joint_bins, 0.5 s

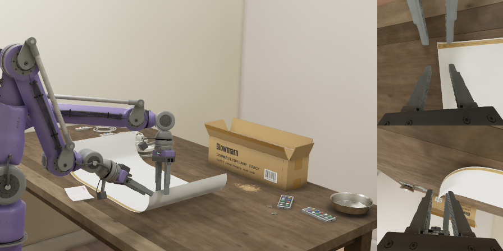R joints 17 4 154 -3 27 -9, 383 -321 109, 77 -28 -58, 19 96 -22, 31. L joints -42 59 89 10 86 28, 447 -337 100, -21 -17 -96, 19 96 -21, 36. Torso joints 274. Camera -850 -1520 768, 75 62 -24, 64 -77 2

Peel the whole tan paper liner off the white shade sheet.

128 130 128 128 128 128 99 128 128 128 128 128 128 0 128
